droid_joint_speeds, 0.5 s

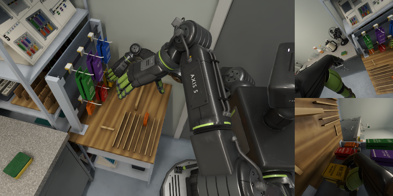R joints 43 39 9 42 74 -73 -133, 614 -517 141, 69 -16 -70, 23 97 1, 48, tips 15 15 125, 21 78 126, 4 78 125, -12 71 122, -28 74 110. L joints 135 5 -84 78 97 -98 74, 422 -67 583, 0 0 -100, -100 0 0, 96, tips 15 12 123, 21 -106 124, 4 -106 125, -13 -107 122, -28 -104 102. Torso joints 460. Base. Camera 418 304 1044, -2 -59 -80, -100 -2 4

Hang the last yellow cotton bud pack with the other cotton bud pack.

[-0.30, 0.04, 0.11, 0.47, 0.05, -0.05, 0.25, 0.36, 0.000, -0.018, 0.000, 0.000, 0.017, 0.000, 0.000, 0.014, 0.000, 0.000, 0.029, 0.000, 0.000, 0.026, 0.000, 0.00, 0.00, 0.00, 0.00, 0.00, 0.00, 0.00, 0.00, 0.000, 0.000, 0.000, 0.000, 0.000, 0.000, 0.000, 0.000, 0.000, 0.000, 0.000, 0.000, 0.000, 0.000, 0.000, 0.000, 0.000, 0.000, 0.000]
